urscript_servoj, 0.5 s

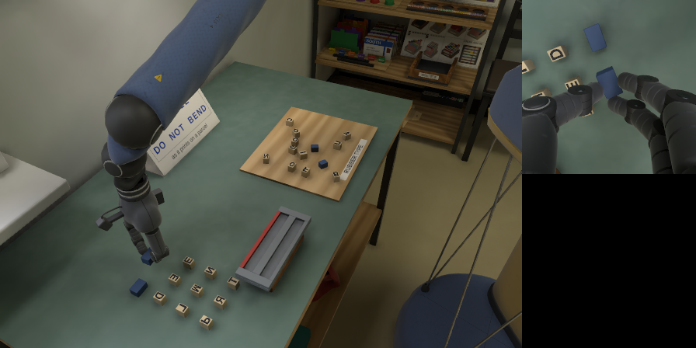R joints 102 4 -131 63 -58 26 -147, 968 -16 75, 3 -1 -100, 49 -87 3, 9, tips 0 -17 176, 15 19 179, -15 9 175. Torso joints 666. Camera 783 595 797, -7 -75 -66, -99 14 -4
servoj([1.7859, 0.0708, -2.2899, 1.0991, -1.0105, 0.4597, -2.5618])
rq_move(240)
set_thumb([0.000, -0.017, 0.176])
set_index([0.015, 0.019, 0.179])
set_middle([-0.015, 0.009, 0.175])
set_torso([0.666])

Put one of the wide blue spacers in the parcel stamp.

servoj([1.8727, 0.1542, -2.1951, 1.3455, -1.0580, 0.4332, -2.4283])
rq_move(254)
set_thumb([0.000, -0.009, 0.173])
set_index([0.015, 0.005, 0.174])
set_middle([-0.015, 0.007, 0.174])
